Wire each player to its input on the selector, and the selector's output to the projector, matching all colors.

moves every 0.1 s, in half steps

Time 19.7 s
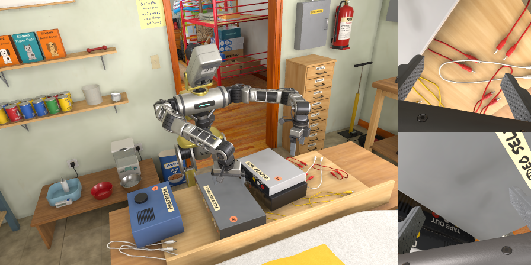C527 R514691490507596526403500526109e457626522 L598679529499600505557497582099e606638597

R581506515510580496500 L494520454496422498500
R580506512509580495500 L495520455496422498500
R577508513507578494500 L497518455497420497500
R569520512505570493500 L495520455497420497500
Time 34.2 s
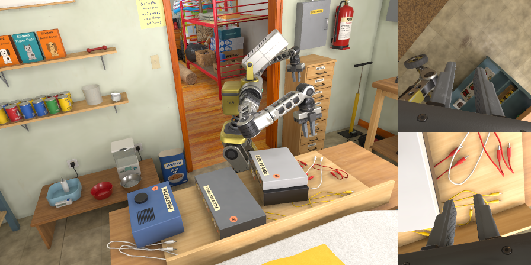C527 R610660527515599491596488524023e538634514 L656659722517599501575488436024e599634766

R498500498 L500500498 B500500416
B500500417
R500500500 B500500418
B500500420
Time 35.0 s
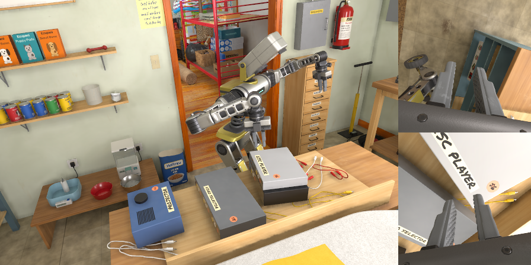C527 R551660513509599486597488478023e481635533 L680659666515599494538488408024e648634731

B500500444
B500500451
R503500500 B500500459
L500500503 B500500467
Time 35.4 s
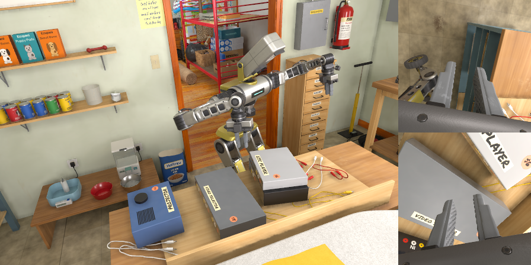C527 R529660514507599484592488463023e465634545 L682659645514599491523488403024e660634716

B500500475
B500500483
R501500499 B500500492
hold
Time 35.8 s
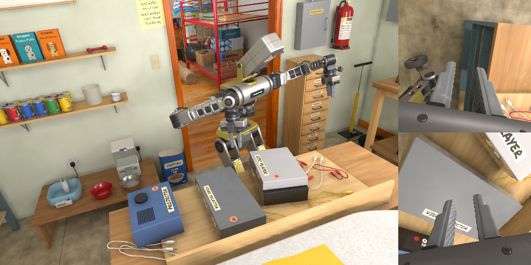C527 R524660515506599484590488459023e460634549 L682659639514599491519488403024e664634710

hold
hold
hold
R505504494497514497500
R511510486494530495500
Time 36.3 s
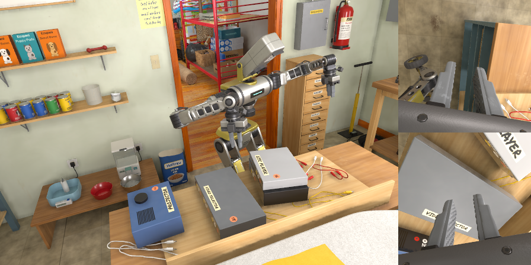C527 R525660515506598483589487456023e460634549 L682659640514599491519488403024e664634710

R518516475493550493500
R522520468490566490500
R524524465486574489500
R524524465484576491500
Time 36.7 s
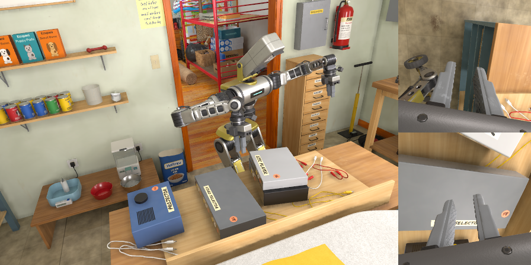C527 R529664508502596474560478424023e462631547 L682659639514599491519488403024e664634710

R523524467486578495500
R522522465489578495500e543456472
R523520467496578493500
R524518468503580491500
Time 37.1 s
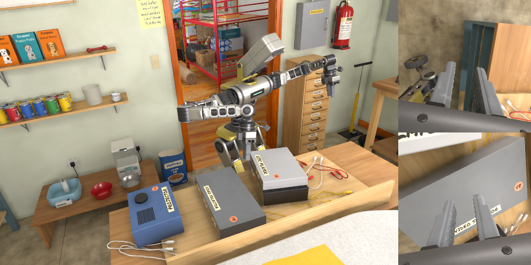C527 R533668502491594468516470406023e471623541 L682659639514599491519488403024e664634710

R526518472509580487500
R529516472511580483500
R529516472511580483500
R530516474512578484500
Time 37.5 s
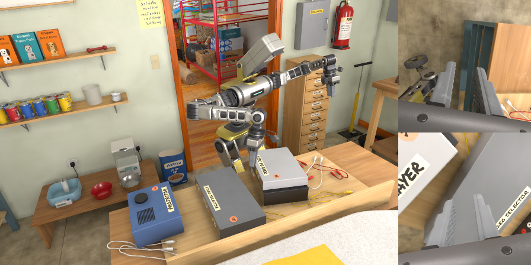C527 R540673495485598484451479415023e483619535 L682659640514599491519488403024e664634710

R529516475517578488500e555488480
R528514476522578494500
R529514478527576495500
R532514478529576492500
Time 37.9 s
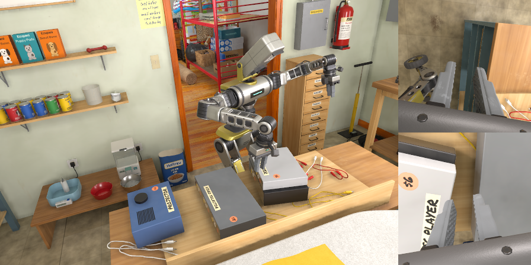C527 R546676490489599508412494454023e496617530 L682659639514599490519488403024e664634710

R532512475528576491500
R533512473525578488500
R536512471518580487500
R536512468511582488500
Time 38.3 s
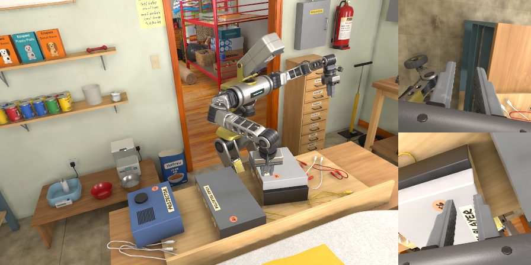C527 R552678485505596527400504502023e506623527 L682659639514599491519488403024e664634710

R536514465507582490500
R536516462503582491500
R534520461501582493500
R533522459501582493500e487504502
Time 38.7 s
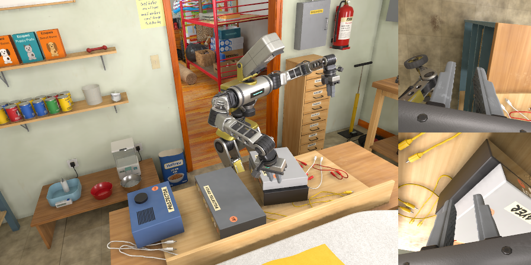C527 R561682477529594520425510565023e506626527 L682659639514599491519488403024e664634710

R533534459500582492500e486504500
R533542457498582493500e490504502
R530550457497582492500
R528554458496582493500
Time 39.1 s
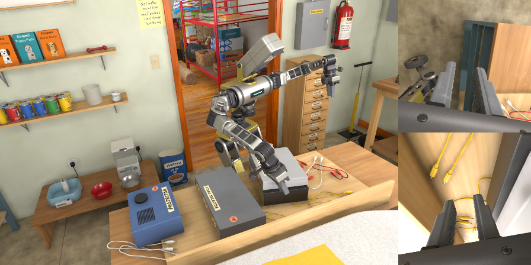C527 R568690468540592497475514596023e504627527 L682659640514599491519488403024e664634710

R526556458496580493500e513512495
R526552461494576495500e524512495
R520540470496560496500e525510496
R512528478497542497500e523510496
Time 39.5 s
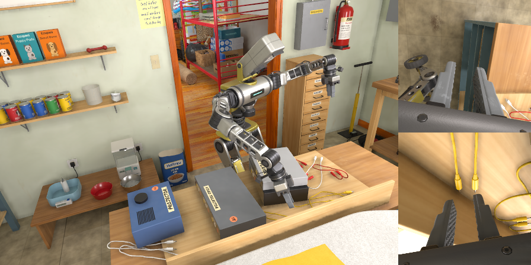C527 R573701460536590474527517595023e508629526 L682659639514599491519488403024e664635710

R505514489499524499500e508508500
Re500506500
hold
hold
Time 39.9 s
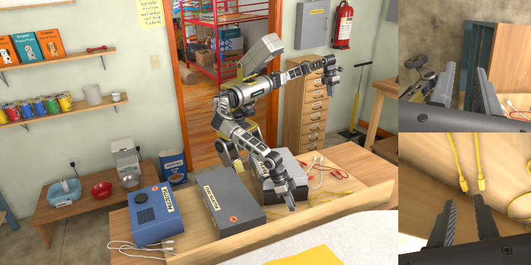C527 R574703458533589469538517591023e510631526 L682660640514599491519488403024e664634710

R504516493
R511536486
R518554481
R521558478
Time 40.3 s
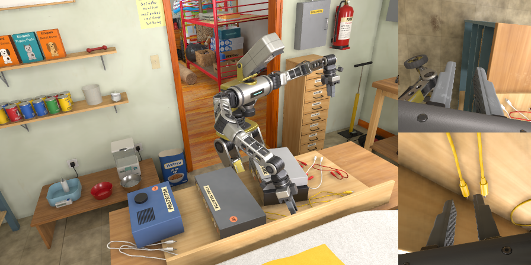C527 R576710456533589470537517591023e515636525 L682659639514599491519488403024e664634710

R518552481
R514540485
R508528491
R503520497
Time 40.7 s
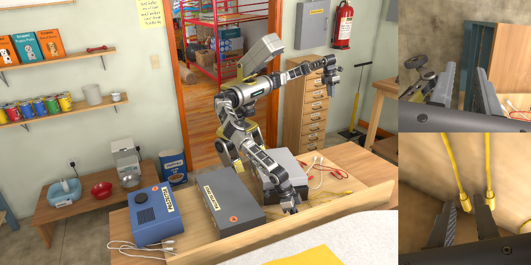C527 R579719453533589470537517591023e523645526 L682659639514599491519488403024e664634710

R500510500
hold
hold
hold
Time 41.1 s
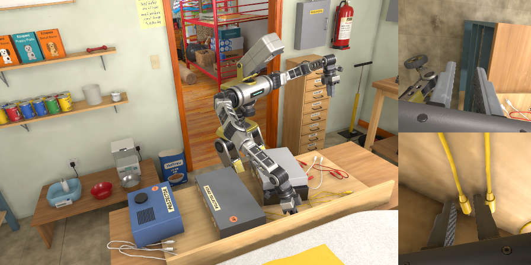C527 R579719453534589470537517591023e524646526 L682659640514599490519488403024e664634710

hold
hold
hold
hold
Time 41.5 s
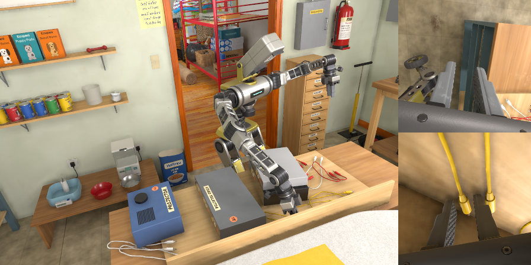C527 R579719453534589470537517591023e524646526 L682659640514599490519488403024e664634710

R501504499
R504502498500496500476
hold
hold
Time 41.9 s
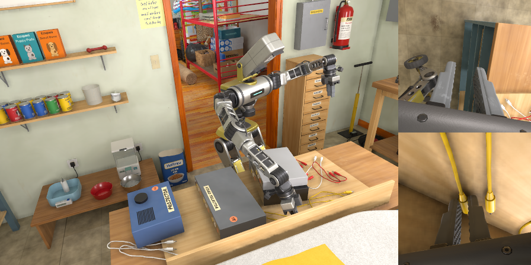C527 R579719453534589470536517592010e524646527 L682659640514599491519488403024e664634710

R500502500
hold
hold
R500484500
R499464501
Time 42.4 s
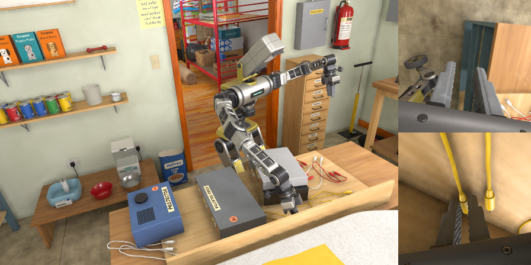C527 R579717453534589470536517592010e524645526 L682659639514599491519488403024e664634710

R490446505
R482440510500500500500
R474438516
R470438521
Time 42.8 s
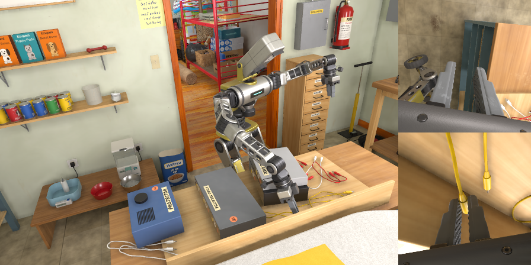C527 R575705455534589470536517592010e515635525 L682659639514599491519488403024e664634710

R467438521
R467438521
R463444525
R457452528
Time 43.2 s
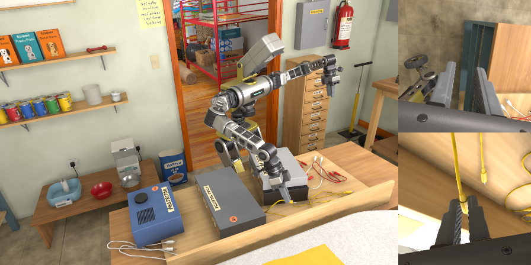C527 R567692460534589470536518592010e502626527 L682659639514599491519488403024e664634710

R451460531
R446468534
R446472537e424510525
R447470536e430518525
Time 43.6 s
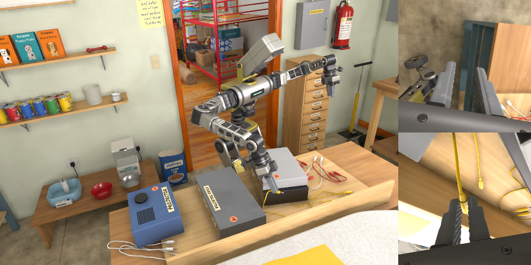C527 R556686468534589470536517592010e487624532 L682660640514599491519488403024e664634710

R457460528497500500500
R470444521494500500500
R486434512493500499500
R500430506493500499500
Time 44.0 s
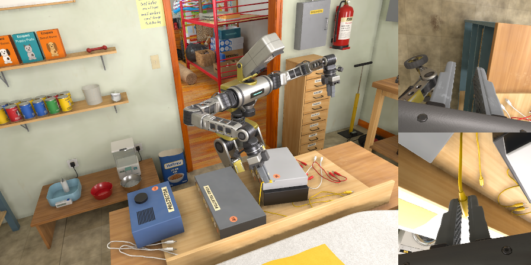C527 R550675471534588466536521591010e477626537 L682659639514599491519488403024e664634710

R506428503492498500500
R506432500492498500500
R503454500493500499500
hold
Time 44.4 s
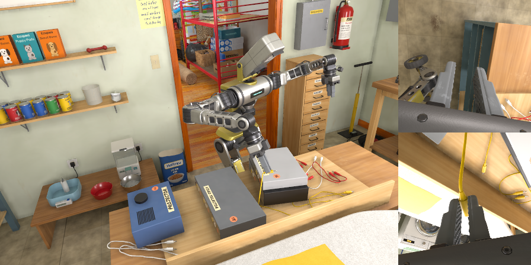C527 R551664471535586463536525590010e476623537 L682659639514599491519488403024e664634710

R500494503
hold
hold
R503470500497500500500
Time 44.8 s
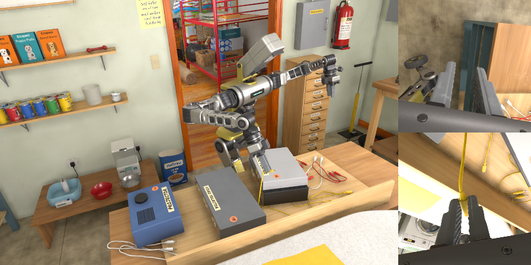C527 R551664472535586462536525590010e476623538 L682659639514599491519488403024e664634710

R504444501493500499500
R507428501491500497500
R504430501493500499500e504476504
R506430500492500500500
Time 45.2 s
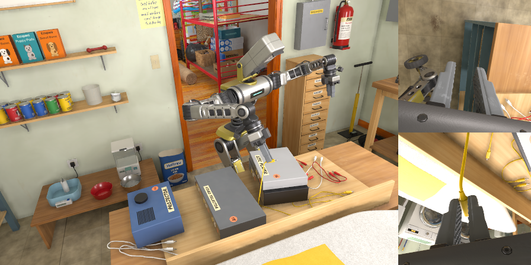C527 R552650471536583458536529588010e477620538 L682659639514599491519488403024e664634710

R506432500490500499500
R507430501491500497500
R504432501493500499500
R504440501493500499500
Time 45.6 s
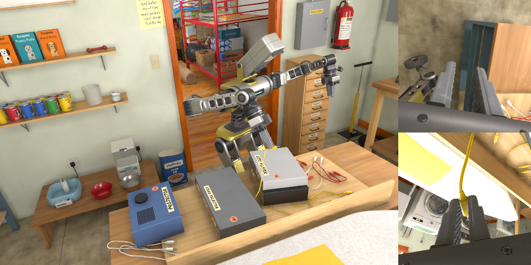C527 R553637472537580453537534587010e478616538 L682659640514599490519488403024e664634710

R504446498493500499500
R504448498493500499500
R504454498493500499500
R503470500
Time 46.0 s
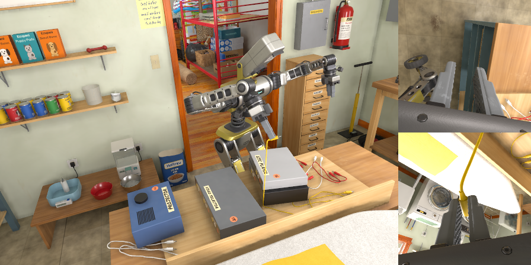C527 R554626471537578449537538585010e480612538 L682660639514599491519488403024e664635710

hold
hold
hold
hold
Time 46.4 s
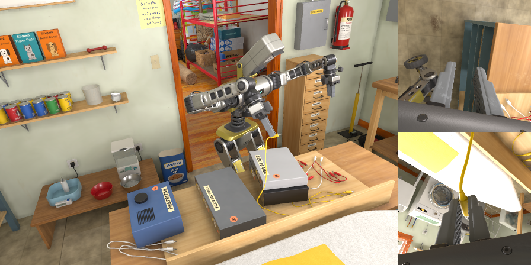C527 R555624471538577448537539585010e481612539 L682659639514599491519488403024e664634710

hold
R500502500
R500504500
hold
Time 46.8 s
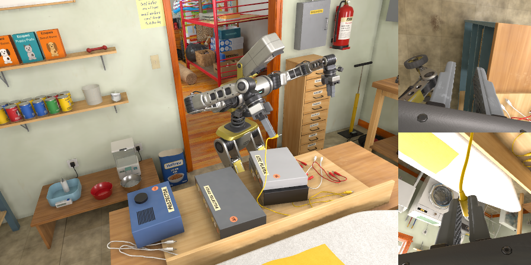C527 R555625471538577449537539585010e481612539 L682659639514599491519488403024e664635710

hold
hold
hold
hold
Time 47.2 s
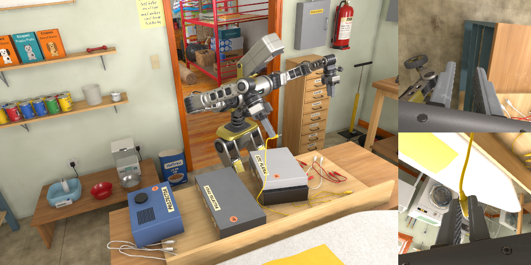C527 R554625471538577449537538585010e480612539 L682659639514599491519488403024e664635710

hold
hold
hold
R494510519501494501500e485502508 L482504484500500503500
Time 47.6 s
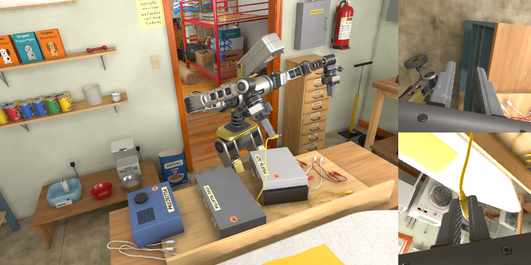C527 R554625472538577449537538585010e480612539 L682660639514599491519488403024e664635710

R487522543504488501500 L463508463500498506500
R477538571507480504500 L437512438500498511500
R469552594510472507500 L418516421500498514500
R467558609510468507500 L411518411499498516500
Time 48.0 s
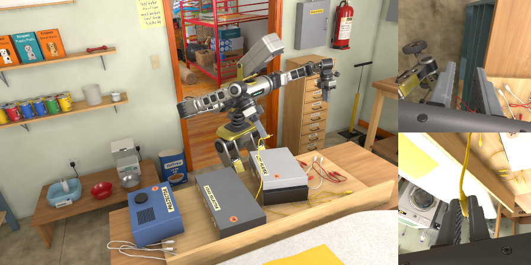C527 R549634488543581459521535591010e471619542 L667662625506599491521490403024e669633700

R465560613512470508500 L408518408499496516500
R464566612513474512500 L408518408499496516500e527490402
R462572607516478515500 L408518408499496516500e519488400
R462578604520482516500 L409516409498498517500
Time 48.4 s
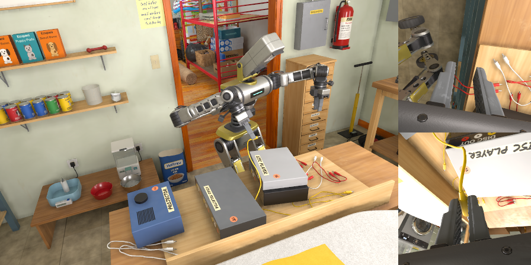C527 R543646508542586472504529596010e460632549 L650666608496600491525492403024e675631679

R462582602520486519500 L408516408498498517500
R462582602520490519500 L409518407498498517500
R462586596519492518500e480554533 L409518407498498514500
R471598572519494518500e480548530 L408516408498496514500
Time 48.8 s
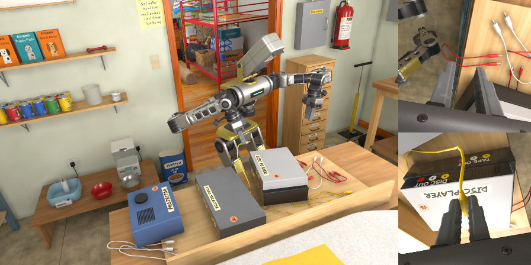C527 R534666532531594489492514599010e455643556 L628670586484598490527495404024e674632655

R482612543518496516500e488532524 L408516408498496517500e468504399
R491620516517500514500 L409518407498498517500
R497616497512500511500 L412518407496498516540
R498594490509500508500e500478494 L411518405496498516540
